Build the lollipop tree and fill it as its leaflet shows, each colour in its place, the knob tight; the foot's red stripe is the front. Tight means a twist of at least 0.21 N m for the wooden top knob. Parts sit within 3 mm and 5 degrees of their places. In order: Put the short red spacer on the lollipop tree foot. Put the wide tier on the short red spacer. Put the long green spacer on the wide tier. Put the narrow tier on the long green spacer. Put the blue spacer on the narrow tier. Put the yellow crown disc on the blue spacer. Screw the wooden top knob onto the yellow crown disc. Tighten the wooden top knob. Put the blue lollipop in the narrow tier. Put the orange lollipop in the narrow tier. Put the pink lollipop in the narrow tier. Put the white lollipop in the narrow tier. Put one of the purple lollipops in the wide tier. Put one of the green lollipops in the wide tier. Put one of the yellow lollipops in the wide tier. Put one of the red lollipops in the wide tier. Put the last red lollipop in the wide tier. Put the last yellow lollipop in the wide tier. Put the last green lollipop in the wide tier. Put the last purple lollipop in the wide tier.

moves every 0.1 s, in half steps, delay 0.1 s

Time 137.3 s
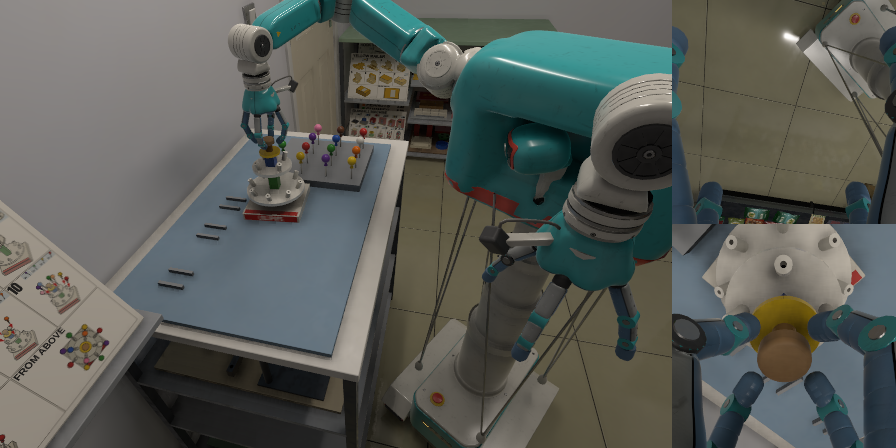C540 R453600457500600499495499400042t500472623i528500623m500528623r472500623e502535509 L555584317500600500430500571126t500573623i573500623m500427623r427500623e621540287

R502496499500392500500
R502496501500394500500
R502496501500392500500
R501498502498392501500
R500498500498392501500
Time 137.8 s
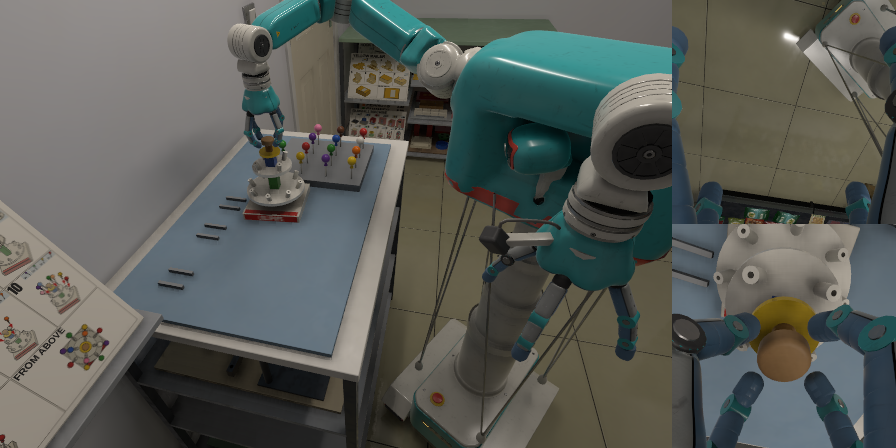C540 R453600457500600500583500444042t500472623i528500623m500528623r472500623e502536509 L555584317500600500430500571126t500573623i573500623m500427623r427500623e621540287

R501496502501392502500
R502496501501392502500
R502496501500392500500
R500496500500392500500
R500496500500392500500
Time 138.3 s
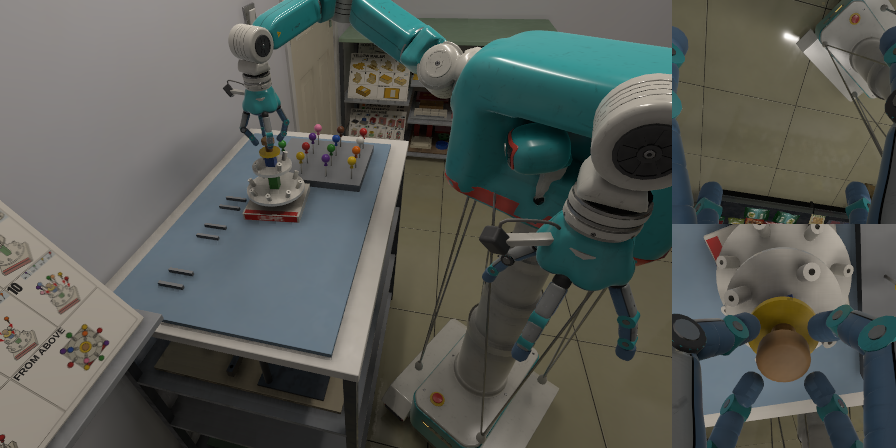C540 R453600457500600500591500542042t500472623i528500623m500528623r472500623e502535509 L555584317500600500430500571126t500573623i573500623m500427623r427500623e621540287

R501496502500392500500
R501496502500392500500
R501496502500392500500
R502498501500392500500
R502498501500392500500
